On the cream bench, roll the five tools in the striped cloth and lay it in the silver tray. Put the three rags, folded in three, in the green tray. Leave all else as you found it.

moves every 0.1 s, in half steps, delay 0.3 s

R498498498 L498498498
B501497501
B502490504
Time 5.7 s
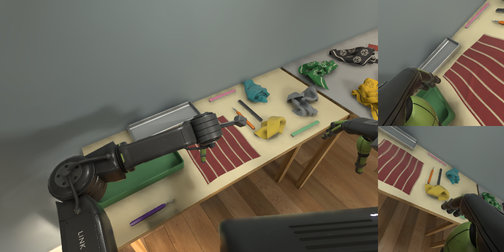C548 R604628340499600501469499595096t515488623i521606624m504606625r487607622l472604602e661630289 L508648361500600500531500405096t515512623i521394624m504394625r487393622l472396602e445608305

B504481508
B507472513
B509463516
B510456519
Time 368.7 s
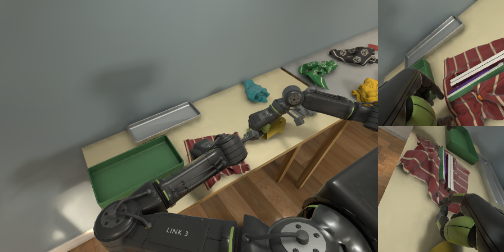C548 R569685398498600499402498481000t533578595i529609621m505540564r490538559l478537555e664642384 L516664355500600500555500417018t515476624i515430626m506457574r490460566l479461559e470619286

L492492498501516498500
Ri500497502 L492494498501516498500
L492494498502518501500
Ri500498501 L494494498500518500500
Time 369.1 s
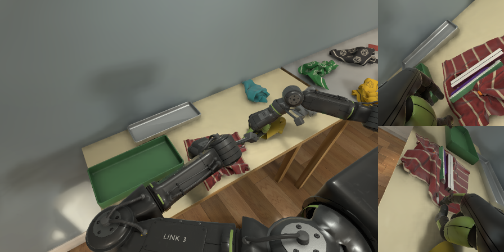C548 R569685398498600499402498481000t533578595i529609621m505540564r490538559l478537555e664642384 L514662355499600499546500411018t515476624i515430626m506457574r490460566l479461559e469616281

L495494496500518500500
L492496498500520500500
L490496497501520498500
Ri499498501 L490496497501520498500
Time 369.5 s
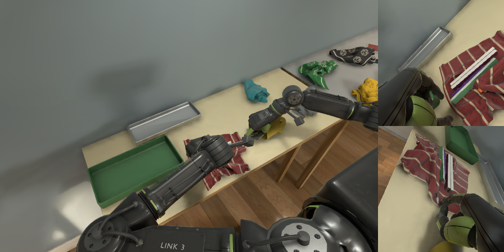C548 R569685398498600499402498481000t533578595i529609622m505540564r490538559l478537555e664642384 L513661355500600500533500406018t515476624i515430626m506457574r490460566l479461559e467614276

L493496496500522500500
L492498498500522500500e496484480
L492498498500518500500
L494498498500514500500
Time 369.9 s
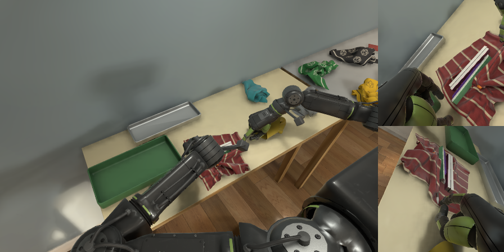C548 R569685398498600499402498481000t533578595i529609621m505540564r490538559l478537555e664642384 L511660354500600500521500402018t515476624i515430626m506457574r490460566l479461559e466612271

L496498499501510498500
L498498499501506498500
Ri500498501
hold
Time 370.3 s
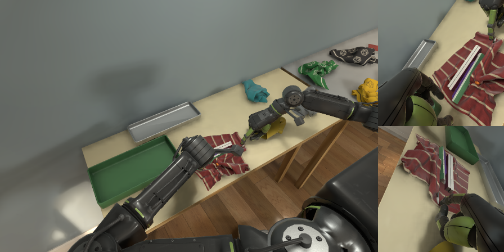C548 R569685398498600499402498481000t533578595i528610622m505540564r490538559l478537555e664642384 L510660354500600500504500400018t515476624i515430626m506457574r490460566l479461559e466609267

hold
hold
Ri500498500
L501500498
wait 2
Ri500496502
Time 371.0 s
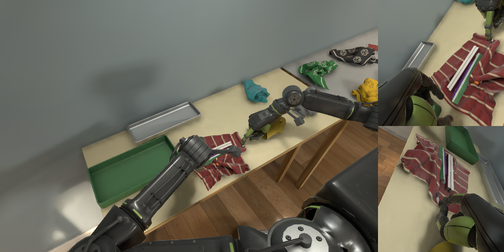C548 R569685398498600499402498481000t533578595i529610621m505540564r490538559l478537555e664642384 L509660354500600500502500400018t515476624i515430626m506457574r490460566l479461559e466609266

hold
L500500500
Ri500498501
R504504499
R504498499i500498501
R503492499
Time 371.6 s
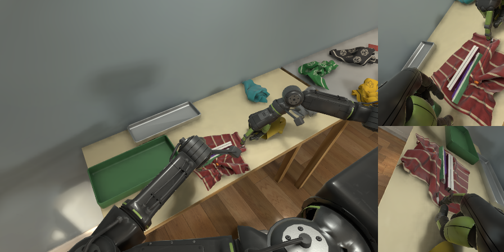C548 R568685398498600499402498481000t533578595i529610621m505540564r490538559l478537555e664642384 L509660354500600500502500400018t515476624i515430626m506457574r490460566l479461559e466609266

R503486497
R501488496
Ri500501500
R501496498i500502499
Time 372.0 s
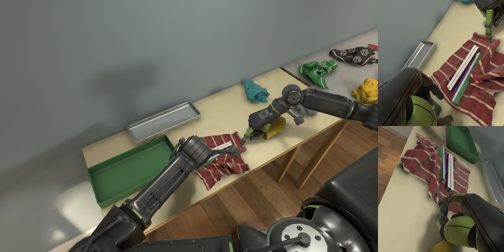C548 R569684398500600499402500481000t533578595i529608622m505540564r490538559l478537555e664642384 L509660354500600500502500400018t515476624i515430626m506457574r490460566l479461559e466609266

hold
L503498499t500495500i500506500
R501496498 L504500501499498502500
R497494497 L508502502501494503500t500495500i501506500
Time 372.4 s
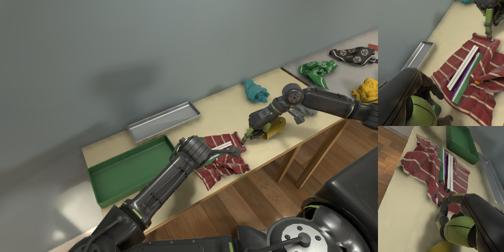C548 R569683398501600500402501481000t533578595i529609622m505540564r490538559l478537555e663641385 L509660354500600500502500400018t515476624i515430626m506457574r490460566l479461559e466609266

R495490496 L513506504502492501500t500495500i501507500
R493488496 L515510505502488501500i501506500
R490488493 L518514508502484501500t499496500i500506500
R488490492 L522516511503482503500t499495500i500506500
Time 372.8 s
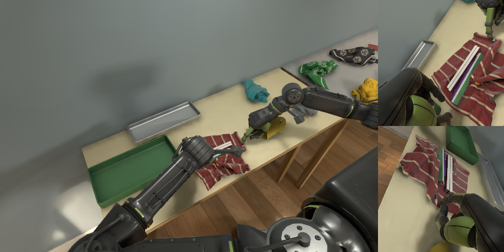C548 R568683398501600500402501481000t533578595i529610621m505540564r490538559l478537555e663641385 L510661354499600500505500400009t515471624i515436626m506457574r490460566l479461559e466610267

R490492493 L522518511503482503500t500495500i501506500
R492492493 L522518509504480501500t500495500i501507499
R492494493 L520520509504480501500t500495500
R494496494 L520520509503482503500t500495500
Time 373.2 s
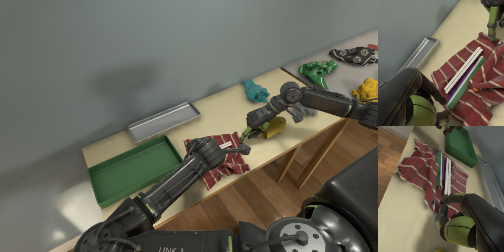C548 R566681397501600500402501481000t533578595i529610621m505540564r490538559l478537555e661641386 L514664357499600502517502401000t515465625i516444626m506457575r490460566l479461559e467614273

R495498494 L518520510505482504500i500501500
R495498494 L516522509506480502500t501494498i501505498m500500499r500500499l500500499
R495502496501500503500 L517524507504480501500i501506498m500500497r500500498l500499498
R497506497 L517524507504482501500r500500497l501500497e518524531
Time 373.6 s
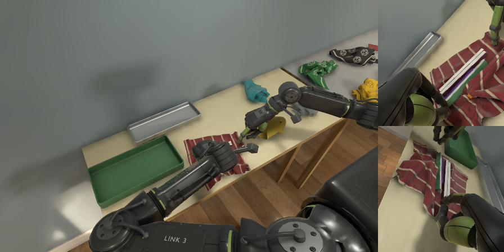C548 R564680396501600500402501481000t533578595i529610621m505540564r490538559l478537555e659642386 L518669359497600504529504404000t515461625i517448625m506457575r490460566l479461559e469620281

R499508497500500500500 L513522506506484502500m500500497l501500497
R499510497 L509518505504486501500m500500497r500499498l500499498
R501508498 L508514502502490501500r500499498
R501506498 L506508502502492501500m500500498l500499499
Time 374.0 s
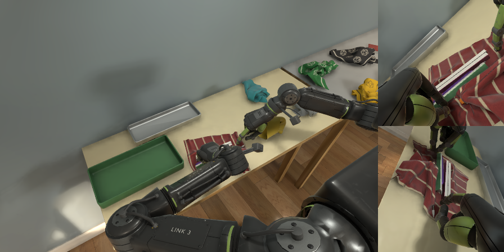C548 R563681395500600500402500481000t533578595i529610621m505540564r490538559l478537555e659642386 L521675361496600507544508411000t515460624i517449625m506457572r490460563l479461557e473627287

L503504499
R501500496
hold
Lt500496499i501504499
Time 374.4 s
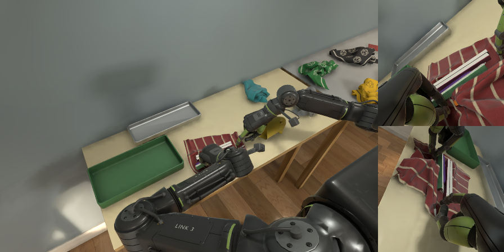C548 R563683395500600500402500481000t533578595i529610621m505540564r490538559l478537555e659643385 L523678362495599508551510414000t515460624i517449625m506457569r490459561l479460555e476630290

hold
R501500498 Lt500496498
R501502498
R501502498
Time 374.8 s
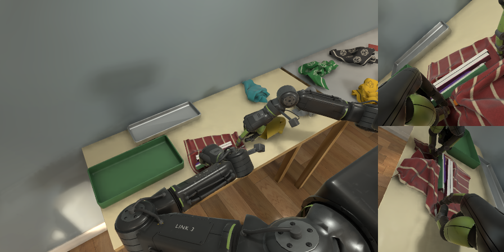C548 R563683395500600500402500481000t533578595i529610621m505540564r490538559l478537555e659643385 L523678362495599509551510415000t515460624i517449626m506457569r490459561l479460555e476631290

R498502499
R498504499
R501504498
R501502498 Lt500496499
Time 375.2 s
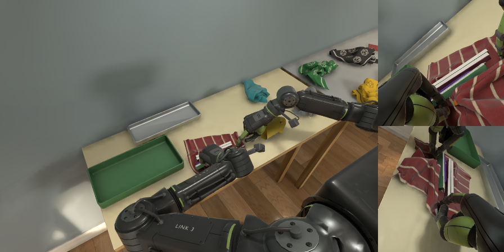C548 R563684395500600500402500481000t533578595i529610621m505540564r490538559l478537555e659643385 L523678362495599509551510414000t515461624i517449625m506457569r490459561l479460555e476631290

R501502498
hold
hold
hold
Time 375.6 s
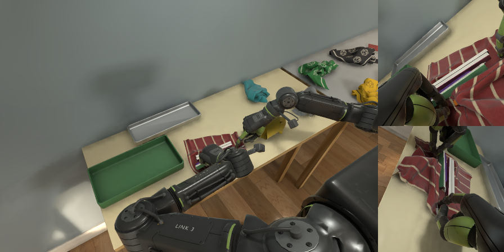C548 R563685395500600500402500481000t533578595i529610621m505540564r490538559l478537555e658644385 L523678362495599509551510414000t515461624i517449625m506457569r490459561l479460555e476631290

R501502498 L502506501
L502514501502500501500
L504516501i501503499
R501502498i500499501 L502514501
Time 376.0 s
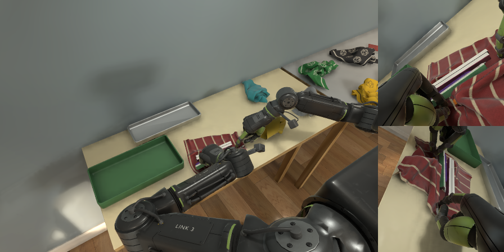C548 R563685395500600500402500481000t533578595i529610621m505540564r490538559l478537555e658644385 L523678362495599509551510415000t515461624i517450625m506457569r490459561l479460555e476631290

L502508501
Lt500494498i500505498m500499499r499499499
Lt501494498m500499498l500500499
Lr500499498
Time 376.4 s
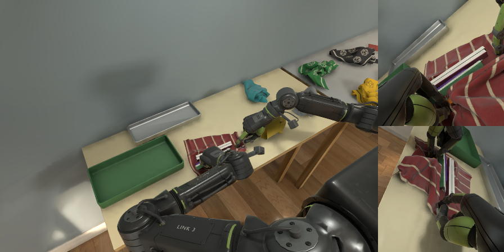C548 R563685395500600500402500481000t533578595i529610621m505540564r490538559l478537555e659644385 L523681363494599509551511415000t515461624i518449625m506457569r490459561l479460555e477633290

hold
Li501506498
hold
Lt501493499l500500499
L500498500
L501498503
L505498506
L505498506
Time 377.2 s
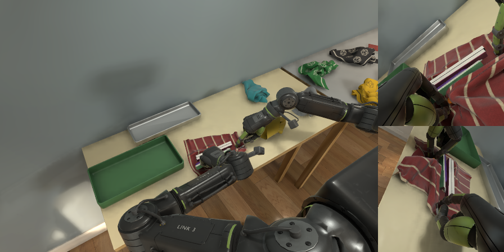C548 R563685395499600500402499481000t533578595i529610622m505540564r490538559l478537555e659644385 L523682363494599509551511415000t515460624i517450625m506456567r490458559l478460554e477633290

L506498506
Ri500499500 L508498507
L508498507t501495498
L508498507i500505498r500500501l501500501
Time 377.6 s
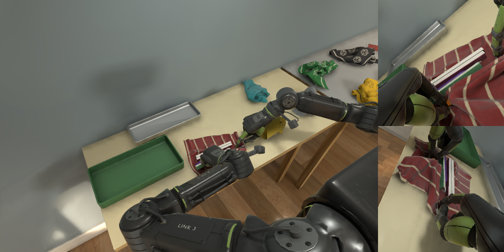C548 R563685395499600500402499481000t533578595i529610622m505540564r490538559l478537555e659644385 L524682364494599509551511415000t515460625i517449625m506456567r490458559l478460553e478633291

Ri500499500 L509498505m500500501
R501502498 L509498505
L508498507l500500501
L508498507
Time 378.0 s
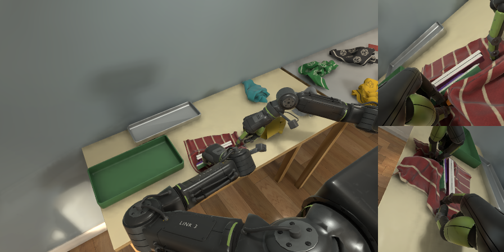C548 R563685395499600500402499481000t533578595i529610621m505540564r490538559l478537555e659644385 L525682366494599509551511415000t515460625i517449625m506456567r490458559l478460553e479634294

R501504498 L509498505
L509500505
R501502498i500498501 L509500505e506498514
L509498505
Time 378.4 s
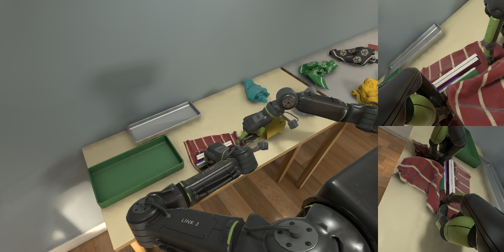C548 R563685395499600500402499481000t533578595i529610621m505540564r490538559l478537555e659644385 L527682367494599509551511415000t515460624i517449625m506456568r490458560l479460554e480635296

L510498507
Ri499498501 L510498507
L509498505
Ri499499501 L509498505
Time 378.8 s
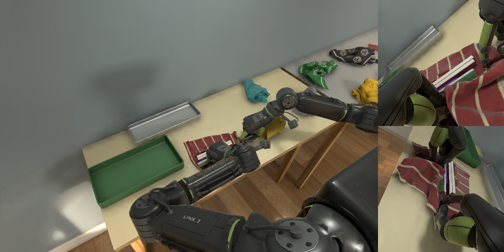C548 R562685395499600500402499481000t533578595i529610621m505540564r490538559l478537555e658644385 L529682369494599509551511415000t515460624i517449625m506456568r490458560l478460555e482635299

L509498505
L509498505
L508498502
L506498502
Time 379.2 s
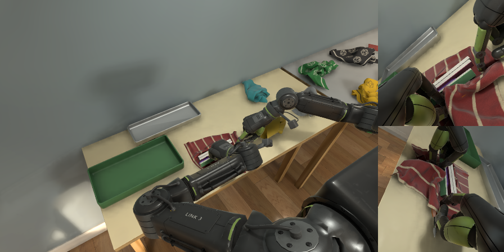C548 R562685395499600500402499481000t533578595i529610621m505540564r490538559l478537555e658644385 L531682370494599509551511415000t515460624i517449625m506456568r490458560l478460555e483636301

L504498501
hold
hold
R503496499i500499500 L499500497498498499500
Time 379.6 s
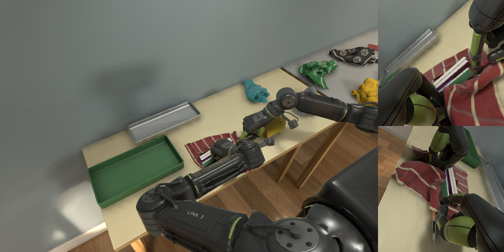C548 R562685395499600500402499481000t533578595i529610622m505540564r490538559l478537555e659644385 L533682372494599509551511415000t515460624i517449625m506456568r490458560l478460555e484636302

R504486499 L497500495
R504470499 L495498494499500497500
R504458499 L494496494497500497500
R506456500501500498500i500501500 L494498492497500497500
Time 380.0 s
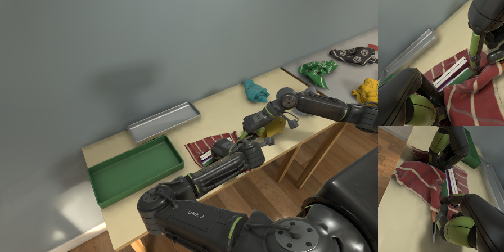C548 R563685395499600500402499481000t533578595i528610622m505540564r490538559l478537555e659644385 L533682372495599509551510415000t515460624i517449625m506456568r490458560l478460555e485636303

R506458500 L494498492497500497500
R504466499 L494498494496500499500
R503476499
R501486498 L499498497498500499500
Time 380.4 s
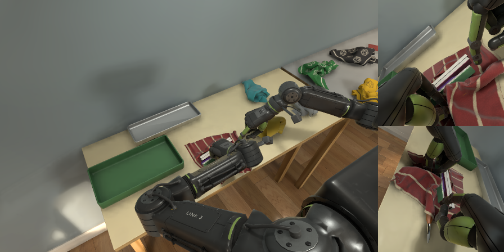C548 R564678395500600500402501481000t533578595i529609622m505540564r490538559l478537555e659641387 L532682371496600506552507415000t515460624i517449625m506456568r490458560l478460555e484636301

hold
hold
hold
hold
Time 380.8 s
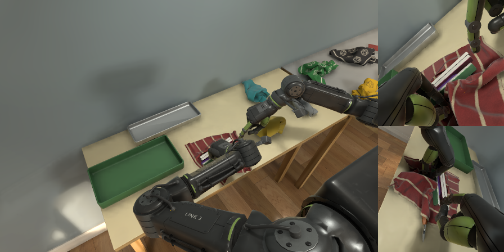C548 R564672395501600500402501481000t533578595i529610622m505540564r490538559l478537555e659639388 L531682370497600504552505415000t515460624i517449625m506456568r490458560l478460555e483635301

L501500498
L501502498
R501498498 L501504498
L499504497
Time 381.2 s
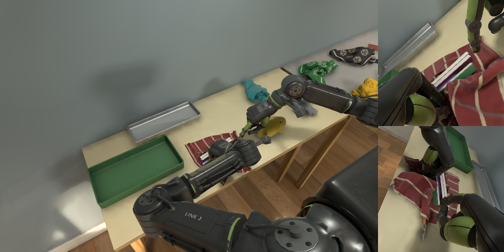C548 R564672395501600500402501481000t533578595i529610622m505540564r490538559l478537555e659639388 L531682370497600504552505415000t515460624i517449625m506456568r490458560l478460555e483635301

L499504497i501506498
Lt501494498i501507498
Lm500500499l500500499
L499502497r499500499
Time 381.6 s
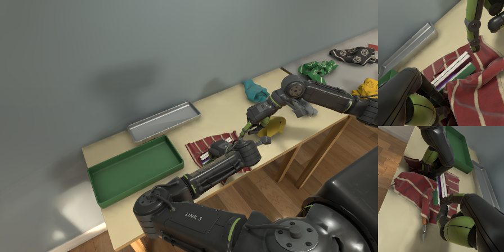C548 R565672395501600500402501481000t533578595i529610622m505540564r490538559l478537555e659639388 L531682370498600504552505414000t514460624i517449625m506456568r490458560l478460555e483635301

hold
hold
hold
Rt500495506i499500500
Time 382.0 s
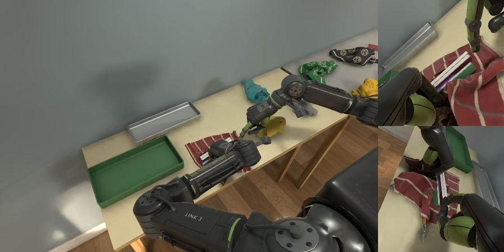C548 R565672395501600500402501481000t533578595i529610622m505540564r490538559l478537555e659639388 L531682370498600504552505414000t514460624i517449625m506456567r490458560l478460554e483635301

R501498498t498479520i494499501m500501503r500500501
Rt491444531i492497502m501502506r500500502l501501501
Rt487421522i490495502m501501507r500501505l501501503
Rt486434508i493497501m501501506
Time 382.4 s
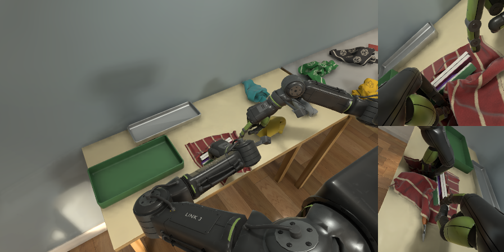C548 R565672395501600500402501481000t533577596i528610622m505540564r490538559l478537555e659639388 L531682370498600504552505414000t515460624i517450625m506456567r490458559l478460554e483635301

Rt490462498i495498501m500502505l500501504
Rt494485497
Ri499499500r500501501l501501501
Rt499506500i499496501r500502503l501501501
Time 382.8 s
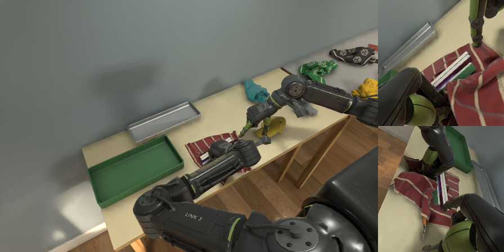C548 R565672395501600500402501481055t521504626i518606624m506541571r490538563l479538557e659639388 L531682370498600504552505415000t515460624i517450625m506456567r490458559l478460554e483635301

R499498497501504498500t500514501i500488501
R499498497502506501500t500514499i500489500
R497498497502510501500t500511494
R497498497500514500500t500510488i500491489
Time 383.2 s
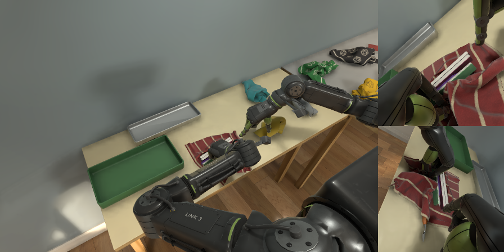C548 R565672395501600500402501481069t515489623i515603625m506543574r490539564l479539559e659639388 L531682370498600504552505415000t515460624i517450625m506456567r490458559l478460554e483635301

R495498496500518500500t500511484i500488482
R494498498500520500500t501511488i501490484
R494500498500522500500t501512493i501491492
R495500496502522501500t501509497i501490498
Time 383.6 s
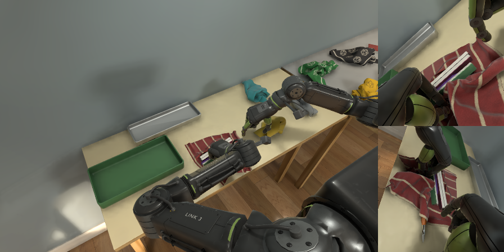C548 R564672395501600500401501489042t515509619i515587624m506543574r490540566l479539560e659640388 L531682370498600504552505415000t515460624i517450625m506456567r490458559l478460554e483635301

R495500496502522501500t501509499i501491500
R495500496500522500500t500501499i500499499m500500499r500500499l500500499
R497500497500522500500t500497500i501497500m500501500
R497500497502522501500t500501501i500499500m500501500
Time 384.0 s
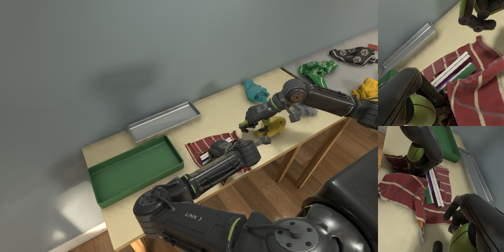C548 R563673395501600500400501505020t517523607i517573608m506543574r490540566l479539560e659641387 L531682370498600504552505415000t515460624i517450625m506456567r490458559l478460554e483635301

R497500497502522501500t500498500i501495499m500500499r500500499l500500499
R497500497500522500500t500501500i500497500m500499500r500500501l501500500
R499500497500522500500t500504499r500500501
R499502497500522500500t501504500m500500501l500500501
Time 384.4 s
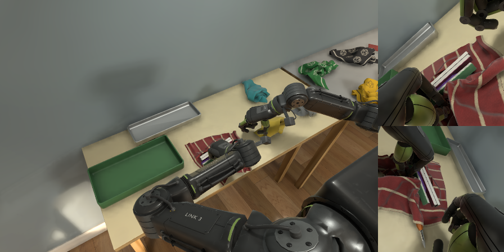C548 R562673394500600500402500522017t517524606i517568608m506544574r490540566l479539559e659643385 L531682370498600504552505415000t515460624i517450625m506456567r490458559l478460554e483635301

R499502497500522500500
R499504497501522498500t500501500i500497499m500500499r500500499l500500499
R499504497503522499500t500502500i500499500m500501500r500499500l501500500
R499504497502522501500t500501499i500498499r500500499l500500499
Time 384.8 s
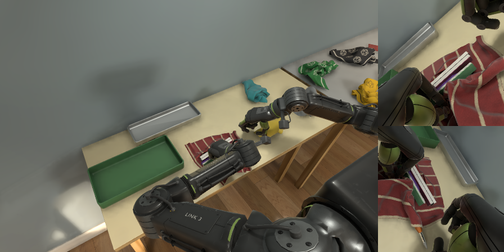C548 R562674394500600500407500538012t517527606i517565608m506543574r490540566l479539559e657646384 L531682370498600504552505415000t515460624i517450625m506456567r490458559l478460554e483635301

R499506497500522500500t500501500i500501500m500500501r500500501l500500501
R499506497500522500500
R499506497500520500500
R501508498501520498500
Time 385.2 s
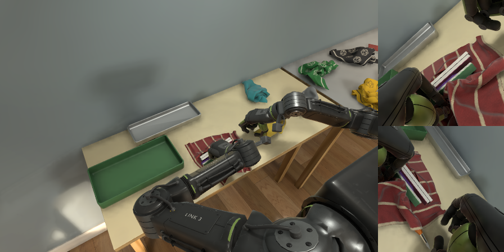C548 R561675394500600501415500553010t517529606i518564607m506544574r490540566l479539559e655649382 L531682370498600504552505415000t515460624i517450625m506456567r490458559l478460554e483635301

R501508498501520498500
R499504497500516500500
R501502498502512501500
R501502498502508501500
